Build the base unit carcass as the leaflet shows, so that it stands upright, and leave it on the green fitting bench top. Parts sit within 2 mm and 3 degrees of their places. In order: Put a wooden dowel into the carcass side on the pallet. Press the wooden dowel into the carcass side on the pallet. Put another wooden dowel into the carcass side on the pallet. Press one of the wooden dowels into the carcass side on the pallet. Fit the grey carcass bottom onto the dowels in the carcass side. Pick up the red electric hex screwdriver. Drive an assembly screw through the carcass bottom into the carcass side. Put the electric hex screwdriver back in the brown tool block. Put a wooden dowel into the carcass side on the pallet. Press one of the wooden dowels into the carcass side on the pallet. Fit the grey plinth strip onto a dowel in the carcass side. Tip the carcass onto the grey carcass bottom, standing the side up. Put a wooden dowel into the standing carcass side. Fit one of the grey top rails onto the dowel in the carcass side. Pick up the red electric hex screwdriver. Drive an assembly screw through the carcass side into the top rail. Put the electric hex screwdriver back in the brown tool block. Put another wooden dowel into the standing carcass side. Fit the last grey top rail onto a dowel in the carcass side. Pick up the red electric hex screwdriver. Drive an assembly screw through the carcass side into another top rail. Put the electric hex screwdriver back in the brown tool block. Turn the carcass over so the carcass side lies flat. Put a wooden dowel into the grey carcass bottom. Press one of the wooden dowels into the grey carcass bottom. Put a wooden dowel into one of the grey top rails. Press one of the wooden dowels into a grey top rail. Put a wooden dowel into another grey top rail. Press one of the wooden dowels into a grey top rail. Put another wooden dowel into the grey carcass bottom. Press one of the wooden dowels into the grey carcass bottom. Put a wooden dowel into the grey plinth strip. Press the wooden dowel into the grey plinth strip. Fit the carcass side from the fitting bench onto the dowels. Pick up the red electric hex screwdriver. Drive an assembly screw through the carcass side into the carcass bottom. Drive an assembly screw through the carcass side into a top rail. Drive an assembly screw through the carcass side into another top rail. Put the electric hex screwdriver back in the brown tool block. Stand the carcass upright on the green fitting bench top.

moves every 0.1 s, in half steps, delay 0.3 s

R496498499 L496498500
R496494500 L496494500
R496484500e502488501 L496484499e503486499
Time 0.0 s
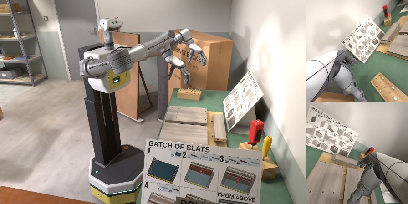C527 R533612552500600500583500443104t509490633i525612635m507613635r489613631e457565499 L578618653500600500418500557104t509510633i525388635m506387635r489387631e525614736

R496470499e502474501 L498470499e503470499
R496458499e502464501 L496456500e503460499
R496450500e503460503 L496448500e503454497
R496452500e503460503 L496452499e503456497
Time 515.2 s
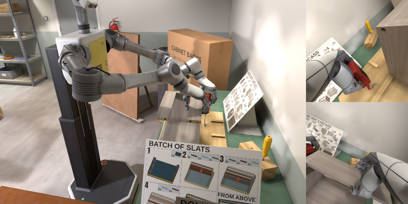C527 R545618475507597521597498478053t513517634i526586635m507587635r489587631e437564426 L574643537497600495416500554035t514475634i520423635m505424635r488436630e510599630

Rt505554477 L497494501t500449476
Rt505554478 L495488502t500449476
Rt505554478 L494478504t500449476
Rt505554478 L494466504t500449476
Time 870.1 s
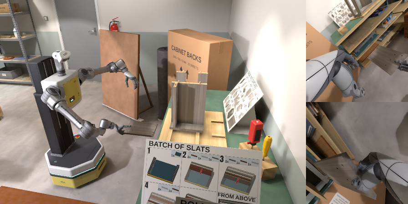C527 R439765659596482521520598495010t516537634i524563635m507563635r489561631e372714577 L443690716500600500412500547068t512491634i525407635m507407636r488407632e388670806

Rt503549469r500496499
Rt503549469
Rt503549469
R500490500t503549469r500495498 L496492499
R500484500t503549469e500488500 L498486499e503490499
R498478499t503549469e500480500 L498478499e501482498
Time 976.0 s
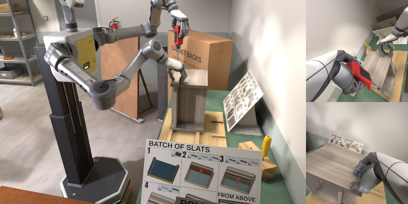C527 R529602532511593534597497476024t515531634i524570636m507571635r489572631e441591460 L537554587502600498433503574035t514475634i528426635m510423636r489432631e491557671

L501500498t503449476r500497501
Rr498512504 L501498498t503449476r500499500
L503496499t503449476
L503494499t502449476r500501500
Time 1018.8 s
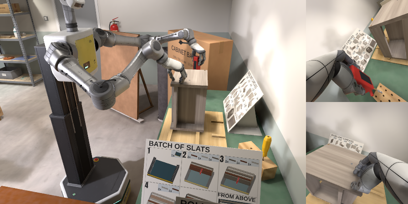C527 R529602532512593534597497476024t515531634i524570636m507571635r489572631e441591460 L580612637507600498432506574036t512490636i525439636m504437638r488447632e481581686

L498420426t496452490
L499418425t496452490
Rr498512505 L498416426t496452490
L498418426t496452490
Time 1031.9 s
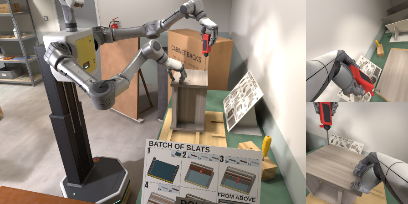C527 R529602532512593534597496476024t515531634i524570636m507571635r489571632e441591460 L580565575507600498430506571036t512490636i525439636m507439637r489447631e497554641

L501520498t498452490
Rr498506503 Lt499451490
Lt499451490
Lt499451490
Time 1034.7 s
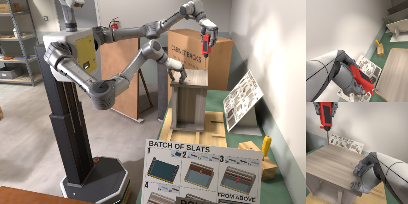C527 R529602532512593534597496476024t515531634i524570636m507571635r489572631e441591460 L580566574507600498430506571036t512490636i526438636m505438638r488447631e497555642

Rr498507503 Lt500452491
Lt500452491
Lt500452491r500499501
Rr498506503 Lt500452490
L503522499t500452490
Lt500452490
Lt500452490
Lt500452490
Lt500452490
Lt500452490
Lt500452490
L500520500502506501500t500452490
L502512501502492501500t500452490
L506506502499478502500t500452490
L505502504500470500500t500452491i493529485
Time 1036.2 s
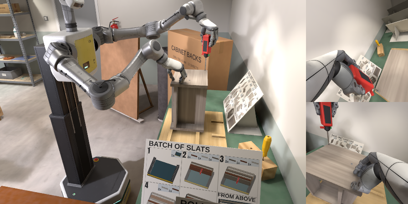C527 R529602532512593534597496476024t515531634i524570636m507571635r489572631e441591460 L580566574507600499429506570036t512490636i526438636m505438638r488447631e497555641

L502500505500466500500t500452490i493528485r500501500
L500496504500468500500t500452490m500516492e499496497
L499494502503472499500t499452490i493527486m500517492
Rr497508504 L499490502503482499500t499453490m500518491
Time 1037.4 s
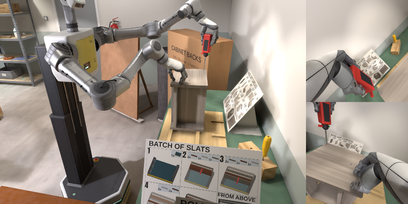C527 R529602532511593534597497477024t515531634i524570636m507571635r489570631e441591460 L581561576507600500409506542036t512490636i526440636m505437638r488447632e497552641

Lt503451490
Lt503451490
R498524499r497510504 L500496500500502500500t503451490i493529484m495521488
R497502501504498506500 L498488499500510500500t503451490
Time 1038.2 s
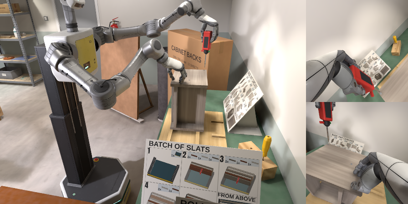C527 R529600531509593535598499478024t515531634i524570636m507571635r487579635e442589460 L581559575507600501412506546036t512490636i526440636m507438638r488447632e496550640

R467454431488490508500r502492497 L489478500500512500500t504451491
R467462419486490509500r501495498 L493488502500508500500t504451490m500520489
R469466415485490511500 Lt504451490m503519490
R469470415482492512500 Lt504451490
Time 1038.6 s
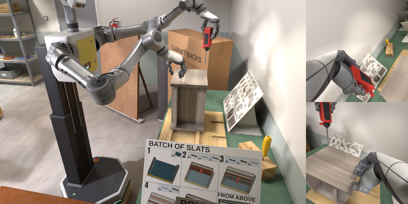C527 R525589521503595531599502484024t515530634i524570636m507571635r488573632e439580454 L581554575507600500418506557036t512491636i525440636m502438638r488447632e496547639

R468468417483492511500 Lt504451490
R466466416483490511500 Lt504451490m500520489
R465466418483490511500 Lt504451490
R467470425486492509500 Lt504451490
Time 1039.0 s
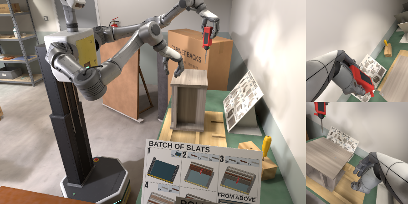C527 R518583502493598519599509490024t515530634i524570636m507571635r488572631e431570446 L581554575507600500419506559036t512491636i526440636m506438638r488447632e496546639

R472474433487494510500 Lt504451490m503519490
R481480450491496507500 Lt504451490
R488486470492496503500 Lt504451491
R492494488495498502500 Lt504451490m494521488
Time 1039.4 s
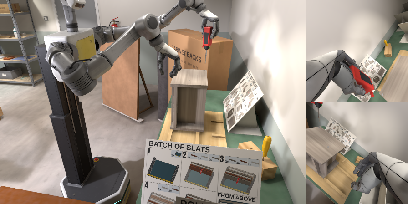C527 R511576484485599507599515495024t515530634i524570636m507571635r488572631e424562441 L581554575507600500419506558036t512491636i525440636m505438638r488447632e496547639

Lt505451490
R497498503 Lt505451490
Lt505451490m499520489
Lt505451490
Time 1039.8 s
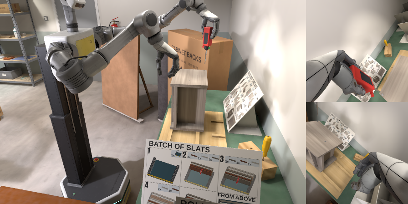C527 R510575479483599504598517496024t515530634i524570636m507571635r488572631e423561440 L581554575507600500419506558036t512491636i526440636m507438638r488447632e496547639

Lt506451490m501518490
L494496504t505451490m505517491
L493494506t505451490
L493494506t505451490
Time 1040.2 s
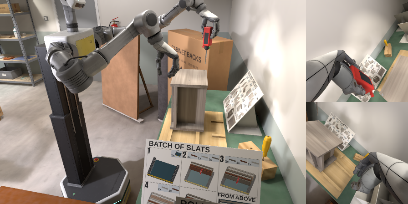C527 R510575479483599504598517496024t515530634i524570636m507571635r488572631e423561440 L581554575507600500419506558036t512491636i525440636m501438637r488448631e496547639

Lt505451490m497520489
Lt505451491m496521489
Lt506451490
Lt506451490m502518491
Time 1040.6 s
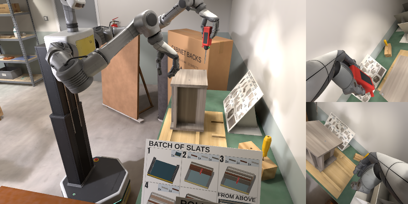C527 R510575479483599504598517496024t515530634i524570636m507571635r488572631e423561440 L581554575507600500419506558035t512490636i526440636m508438637r488447632e496547640

Lt506451490m504516492 B504501494
Lt506451490 B510502483
Lt506451490m500519490 B518503471
Lt506451490 B525504461
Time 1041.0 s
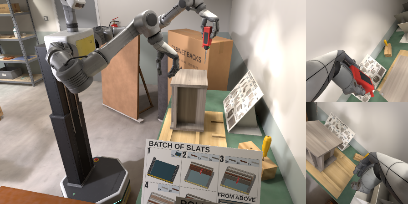C527 R509575478483599504598517495024t515530634i524570636m507571635r488572631e422561439 L581554574507600500419506559036t512491636i525440636m505438638r488447632e497547639

Lt506451491m501518491 B532505452
Lt506451490 B537505443
Lt505451490 B541505436
Lt505451490 B543506433
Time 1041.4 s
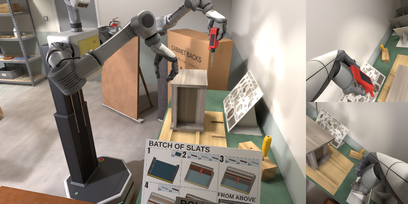C527 R507575462484599506597517484024t515530634i524570636m507571635r488572631e416561433 L589554548507600499427506568036t512491636i525440636m503438637r488447632e513547622

Lt505451490 B545506430
Lt505451490 B545506430
Lt505451490 B544506432
Lt505451490 B541505436
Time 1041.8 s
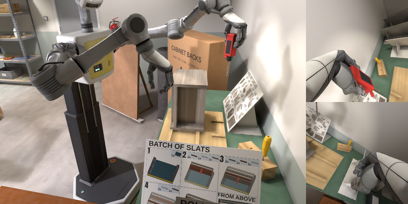C527 R498575433485599509592517465024t515530634i524570636m507571635r488572631e402561424 L596554501506600497442506581036t512491636i525440636m504438638r488447632e536547589

Lt505451490 B537505442
Lt505451490 B531504450
Lt505451490 B526504459
Lt505451490 B519503470
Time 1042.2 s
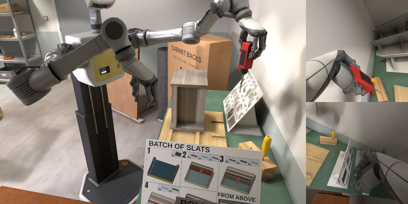C527 R484575407487598512583517447024t515530634i524570636m507571635r488572631e388561417 L593554455506600497459505591036t512491636i525440636m504438638r488447632e552547554

Lt505451490 B511502482
Lt505451490
Lt505451490m502517491
Lt505451490
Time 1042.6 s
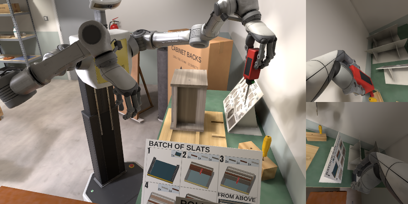C527 R474575396489599513578517439024t515530634i524570636m507571635r488572631e380560415 L588554433506600496468505595036t512491636i525440636m504438638r488447632e557547535

Lt505451490m500518491
Lt505451490m497519490
Lt505451490
Lt505451490m500518491
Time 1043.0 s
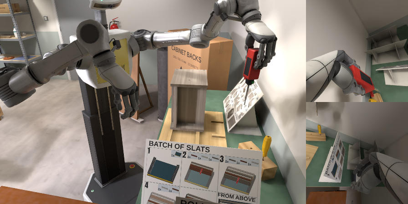C527 R474574397489599513578517439024t515530634i524570636m507571635r488572631e380561415 L588554434506600496468506595036t512490636i526440636m508438638r488447632e557547535

Lt505451491m501517492
Lt505451491
Lt505451491m502517492
Lt505451491
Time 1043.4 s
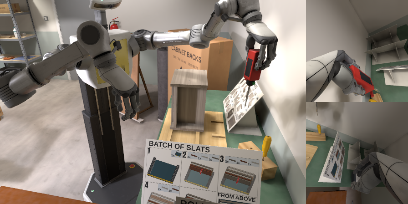C527 R474575396489599513578517439024t515530634i524570636m507571635r488572631e380561415 L588554433505600496468506595036t512491636i525440636m504438638r488447632e557547535

Lt505451490i494529484e497480501
Lt505452490m499519490e501462513
Lt505452490e501454520
Lt506452490e498454512
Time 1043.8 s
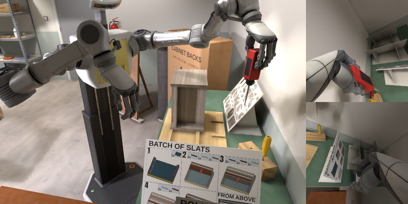C527 R474575396489599513578517439024t515530634i524570636m507571635r488572631e381561415 L588554433505600496468506595036t512490636i526440636m507437638r488447632e557545536

Lt506452490e494454510
Lt506452491e490454509
Lt506452491e489462502
Lt506452491
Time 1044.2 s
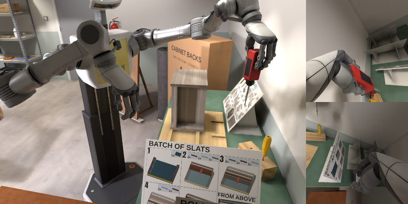C527 R474575397489599513578517439024t515530634i524570636m507571635r488572631e380561415 L588554433506600496468506595036t512490636i525440636m507437638r488447632e558535541

Lt506452491
Lt506452491
Lt506452491
Lt506452491m499518491
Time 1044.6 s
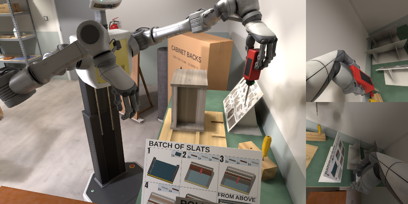C527 R474575396489599513578517439024t515530634i524570636m507571635r488572631e381561415 L588554433505600496468506595036t512490636i525440636m507437638r488447632e557530543

L498498510500494500500t506452491
L498500521500482500500t507452491
L498502533500468500500t507452490m498519490
L499504542501458498500t507452490e509492527
L499506547501454498500t507452491i494528485e507488522
L497506546500452500500t507452491m498519491e503490514
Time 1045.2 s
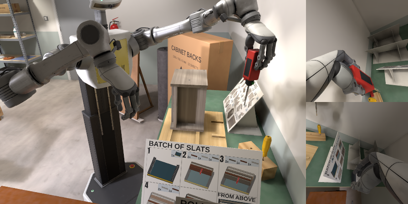C527 R474575396489599513578517439024t515530634i524570636m507571635r488572631e381561415 L588555436506600496459506591036t512490636i525440636m508437638r488447632e559529547

L498508544500452500500t507452491e502494507
L500510545503452499500t507452491m500518492e497494501
L500510545503452499500t507452491m503515493e495494496
L500510545502450501500t507452491e495496492
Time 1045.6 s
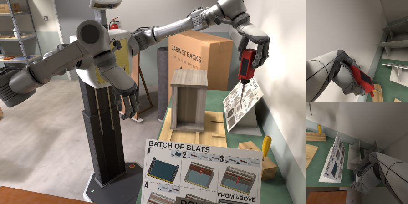C527 R474575397489599513578517439024t515530634i524570636m507571635r488572631e381561415 L588557445508600498430507571036t512490636i526440636m504438638r488447632e561527554

L504514545502452501500t507452491m499518491e494500487
L511528543503452499500t507452491e496508483
L522546538503452499500t507452491e498520478
L535568533502454501500t507452491m501517492e501532475
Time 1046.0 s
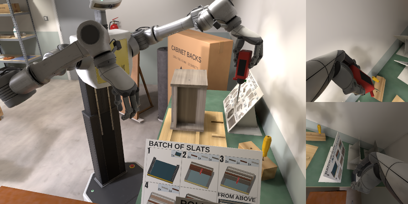C527 R474575396489599513578517439024t515530634i524570636m507571635r488572631e381561415 L588560454508600501409507540036t512490636i526440636m506437638r488447632e561525555

L544582526502460501500t507452491e503542471
L549590517502470501500t507452491
L551592507502478501500t508452490m499519490
L552594503501484498500
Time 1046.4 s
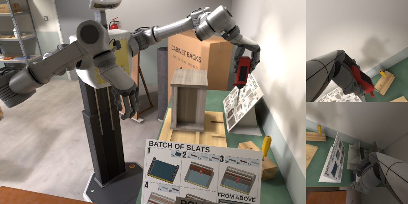C527 R474575397489599513578517439024t515530634i524570636m507571635r488572631e381561415 L594572462508600504400508506036t512490636i526440636m506437638r488447632e562531552

L551592501501488498500
L552592499500490500500m497520489e491558462
L549588500498490499500e489558461
L541580499499492497500m496521488e486558465
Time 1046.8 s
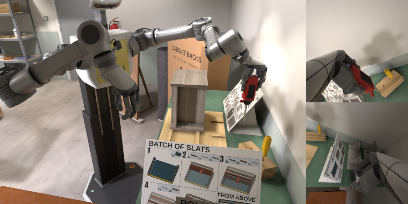C527 R474575397489599513578517439024t515530634i524570636m507571635r488572631e381561415 L606594463507600506401508490035t512490636i526440636m509438638r488447632e563544547

L530570501499494497500i493527486m494522488e485552466
L516554502m497520489
L506542502t509451490m501517492
L499536504500500500500m499519490
